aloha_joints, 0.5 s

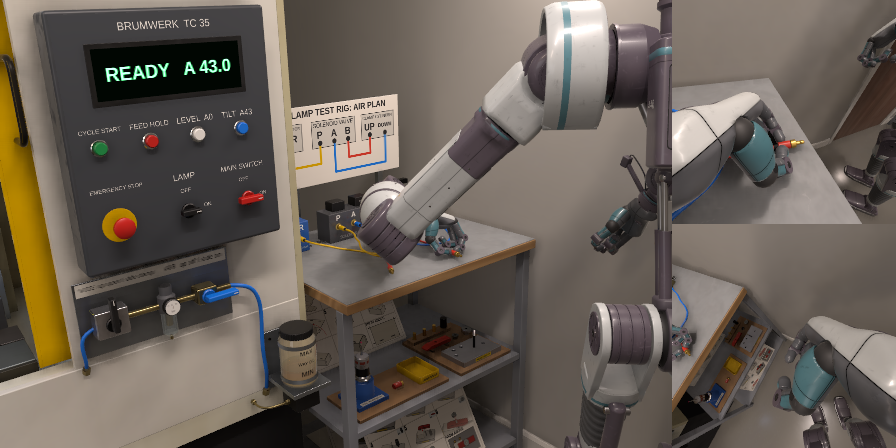R joints 4 17 -34 139 14 -89 88, 351 67 89, -16 74 -66, 78 -31 -54, 15, tips 24 33 133, 26 83 135, 8 55 93. L joints 20 43 -1 82 91 -90 -41, 511 418 5, -43 -37 -82, -66 75 2, 0, tips 24 -45 132, 27 -73 134, 8 -54 90. Torso joints 538. Base. Camera -1240 341 645, 93 22 -29, 21 -98 -5
[0.354, 0.747, -0.017, 1.426, 1.585, -1.578, -0.715, 0.00, 0.024, -0.045, 0.132, 0.027, -0.073, 0.134, 0.008, -0.054, 0.090, 0.074, 0.297, -0.590, 2.425, 0.245, -1.560, 1.527, 0.13, 0.024, 0.033, 0.133, 0.026, 0.083, 0.135, 0.008, 0.055, 0.093, 0.538, 0.000, 0.000, 0.000]

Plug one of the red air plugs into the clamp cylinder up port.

[0.242, 0.750, 0.105, 1.558, 1.537, -1.406, -0.434, 0.00, 0.026, -0.057, 0.126, 0.029, -0.061, 0.129, 0.008, -0.054, 0.082, 0.075, 0.297, -0.590, 2.424, 0.246, -1.560, 1.527, 0.13, 0.024, 0.033, 0.133, 0.026, 0.083, 0.136, 0.008, 0.055, 0.093, 0.538, 0.000, 0.000, 0.000]
